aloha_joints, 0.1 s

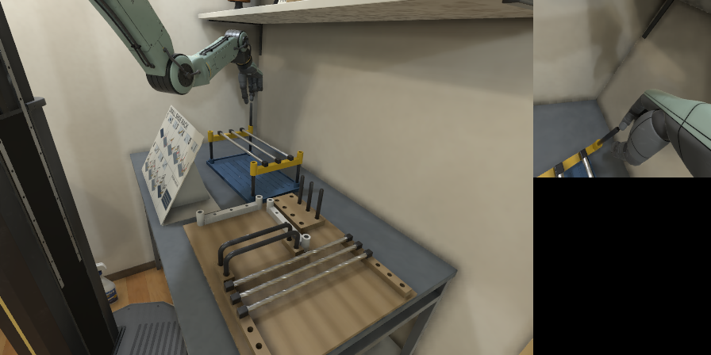R joints -58 31 79 0 -69 -1, 446 618 286, 5 6 -100, 51 85 7, 14, tips 19 34 149, 20 81 151, 8 52 89, -13 48 80. Torso joints 800. Base. Camera 365 -568 524, 13 88 -46, 99 -12 5
[-1.008, 0.544, 1.373, 0.008, -1.196, -0.024, 0.12, 0.019, 0.034, 0.149, 0.020, 0.081, 0.151, 0.008, 0.052, 0.089, -0.013, 0.048, 0.080, 0.800, 0.000, 0.000, 0.000]

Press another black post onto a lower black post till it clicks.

[-1.013, 0.443, 1.534, -0.048, -1.215, 0.049, 0.12, 0.020, 0.033, 0.149, 0.020, 0.080, 0.151, 0.008, 0.052, 0.089, -0.013, 0.048, 0.080, 0.801, 0.000, 0.000, 0.000]
